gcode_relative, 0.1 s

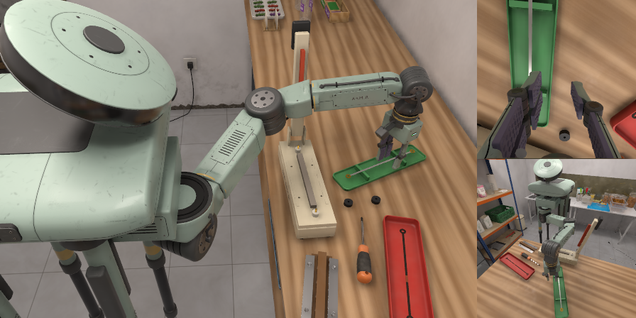R 778 290 92, 0 4 -100, 48 -88 -3, 36. Base. Camera 329 -554 889, 2 73 -68, 100 -4 -1

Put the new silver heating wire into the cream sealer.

G91 G1 X1.7 Y13.8 Z0.8 A-0.6 B0.1 C-1.0 S36.0
